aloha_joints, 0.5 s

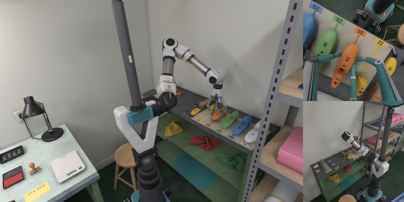R joints 144 25 72 136 60 59 15, 29 -582 36, -1 4 -100, 99 11 -1, 40, tips 0 -52 200, 13 6 200, -12 6 199. Torso joints 238. Base. Camera -764 304 813, 78 -39 -49, -49 -87 -9
[2.520, 0.432, 1.249, 2.377, 1.040, 1.026, 0.263, 0.23, 0.000, -0.052, 0.200, 0.013, 0.006, 0.200, -0.012, 0.006, 0.199, 0.238, 0.000, 0.000, 0.000]

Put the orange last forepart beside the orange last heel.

[2.526, 0.456, 1.293, 2.391, 1.088, 0.979, 0.231, 0.15, 0.000, -0.035, 0.198, 0.008, -0.003, 0.197, -0.006, -0.005, 0.195, 0.238, 0.000, 0.000, 0.000]
